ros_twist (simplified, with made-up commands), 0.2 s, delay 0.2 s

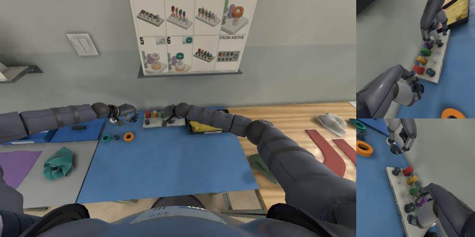R 584 53 65, 14 -3 -99, 73 67 8, 40, tips 15 19 125, 24 74 126, 6 74 126, -10 40 66, -21 39 59. L 572 272 83, 13 3 -99, -79 61 -9, 10, tips 14 -32 124, 23 -59 125, 6 -55 126, -10 -43 56, -22 -42 51. Base. Head 0 52. Camera 126 0 658, 62 0 -79, 0 -100 0

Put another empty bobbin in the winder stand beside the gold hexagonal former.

right_twist: {linear: {x: -0.087, y: -0.084, z: 0.043}, angular: {x: 0.05, y: 0.15, z: -0.30}}
right_gripper: {position: 0.039}
right_thumb: {thumb_x: 0.000, thumb_y: 0.000, thumb_z: 0.000}
right_index: {index_x: 0.000, index_y: 0.000, index_z: 0.000}
right_middle: {middle_x: 0.000, middle_y: 0.000, middle_z: 0.000}
right_ring: {ring_x: 0.000, ring_y: 0.000, ring_z: 0.000}
right_little: {little_x: 0.000, little_y: 0.000, little_z: 0.000}
left_twist: {linear: {x: 0.000, y: 0.000, z: 0.000}, angular: {x: 0.00, y: 0.00, z: 0.00}}
left_gripper: {position: 0.000}
left_thumb: {thumb_x: 0.000, thumb_y: 0.000, thumb_z: 0.000}
left_index: {index_x: 0.000, index_y: 0.000, index_z: 0.000}
left_middle: {middle_x: 0.000, middle_y: 0.000, middle_z: 0.000}
left_ring: {ring_x: 0.000, ring_y: 0.000, ring_z: 0.000}
left_little: {little_x: 0.000, little_y: 0.000, little_z: 0.000}
cmd_vel: {linear: {x: 0.000, y: 0.000}, angular: {z: 0.00}}
head: {pan: 0.00, tilt: 0.00}
